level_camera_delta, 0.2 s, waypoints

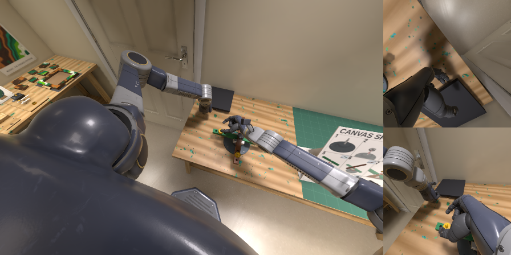R 164 548 356, -65 72 22, 32 0 95, 23, tips 15 20 124, 15 74 125, 6 43 74, -10 40 66, -21 39 60. L 88 608 578, 28 45 85, 14 -89 43, 70, tips 15 -4 124, 24 -89 125, 6 -90 125, -10 -40 66, -22 -40 60. Base. Head 34 57. Camera 680, 0 84 54, 100 0 0

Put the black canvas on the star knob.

R500500500500500500501t500500500i500500500m500500500r500501500l500500500 L502516506500500500499t500500500i500500500m500500500r500500501l500500500 B500500500
